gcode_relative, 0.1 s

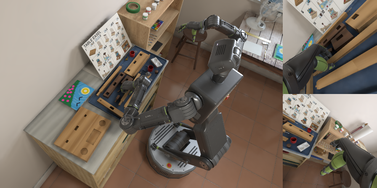R 403 -273 286, 13 3 -99, 98 13 13, 96, tips 15 -12 123, 21 106 124, 4 106 125, -13 107 122, -28 104 102. L 450 227 22, -3 13 -99, -96 -27 0, 14, tips 16 -32 126, 22 -62 124, 3 -61 124, -9 -40 66, -22 -39 60. Base. Camera -108 815 1276, 32 -44 -84, -70 -71 10

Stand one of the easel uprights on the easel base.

T2 G91 G1 X-0.1 Y0.0 Z6.7 A0.0 B0.0 C0.0 S0.0
